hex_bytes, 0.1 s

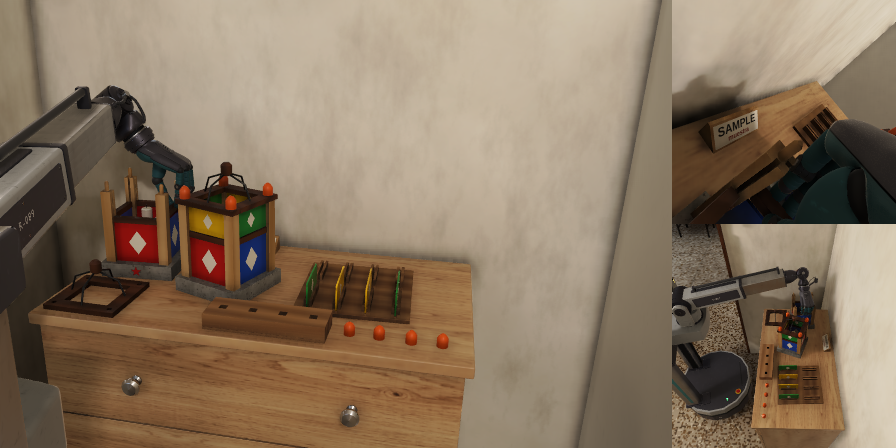R -328 400 1284, 3 100 -3, 99 -3 13, 7, tips 15 35 122, 20 59 122, 4 56 124, -12 52 119, -28 54 107. Base. Camera 1492, 1 33 95, 100 -3 0

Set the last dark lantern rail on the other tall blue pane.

8077FA80D800800800FFF800800800800800800800800800800800800800800800800800800
